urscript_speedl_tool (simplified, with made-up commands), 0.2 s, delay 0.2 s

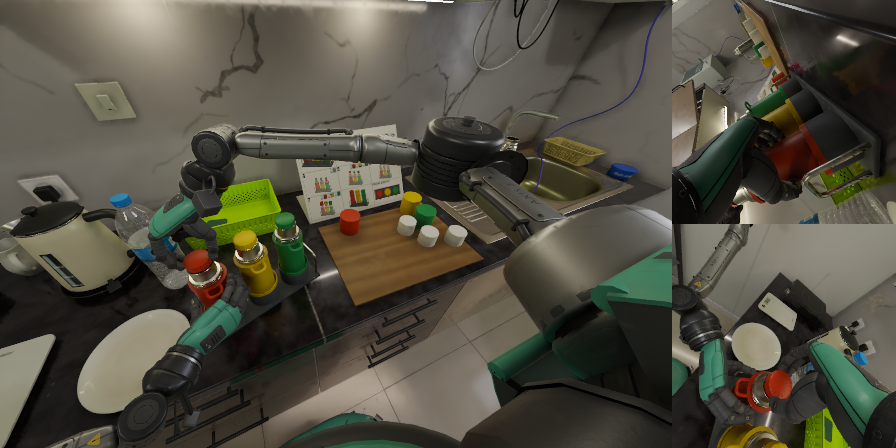R -256 328 268, 1 100 1, -95 1 -31, 37, tips 15 21 124, 24 73 125, 6 73 125, -10 40 61, -21 40 55. L -252 445 262, -49 18 85, -87 -1 -50, 61, tips 15 -9 124, 21 -84 125, 4 -85 125, -13 -85 121, -27 -84 109. Base. Head -23 40. Camera 551, 1 67 74, 100 -1 0

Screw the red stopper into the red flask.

right: speedl(in_tool([-0.003, 0.001, 0.002, -0.02, 0.01, 1.73]), a=5)
right: rq_move(193)
right: set_thumb([-0.001, -0.004, 0.002])
right: set_index([-0.001, 0.007, 0.002])
right: set_middle([0.000, 0.000, 0.000])
right: set_ring([0.000, 0.000, 0.000])
right: set_little([-0.001, 0.003, -0.005])
left: speedl(in_tool([0.000, 0.000, 0.000, 0.00, 0.00, 0.00]), a=5)
left: rq_move(132)
left: set_thumb([0.000, 0.000, 0.000])
left: set_index([0.000, 0.000, 0.000])
left: set_middle([0.000, 0.000, 0.000])
left: set_ring([0.000, 0.000, 0.000])
left: set_little([0.000, 0.000, 0.000])
set_base([0.000, 0.000, 0.00])
set_head([0.00, 0.00])
